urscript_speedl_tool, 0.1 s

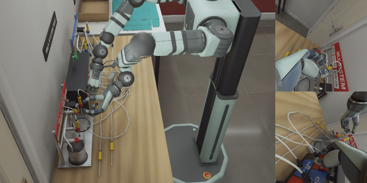R -208 938 995, -35 94 -2, 6 0 -100, 2, tips 17 30 104, 14 53 106, 5 36 58, -9 33 53. L -202 833 807, -99 6 -12, -14 -57 81, 22, tips 13 -22 104, 20 -56 105, 5 -56 105, -9 -34 56. Base. Camera 1039, 1 68 73, 100 -1 0

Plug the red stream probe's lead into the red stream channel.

speedl(in_tool([0.026, 0.007, -0.001, 0.00, 0.00, 0.00]), a=5) # right
rq_move(229) # right
set_thumb([0.019, 0.013, 0.008]) # right
set_index([-0.011, -0.005, -0.002]) # right
set_middle([0.000, 0.000, 0.000]) # right
set_ring([0.000, 0.000, 0.000]) # right
speedl(in_tool([0.000, 0.000, 0.000, 0.00, 0.00, 0.00]), a=5) # left
rq_move(187) # left
set_thumb([0.000, 0.000, 0.000]) # left
set_index([0.000, 0.000, 0.000]) # left
set_middle([0.000, 0.000, 0.000]) # left
set_ring([0.000, 0.000, 0.000]) # left
set_base([0.000, 0.000, 0.00])
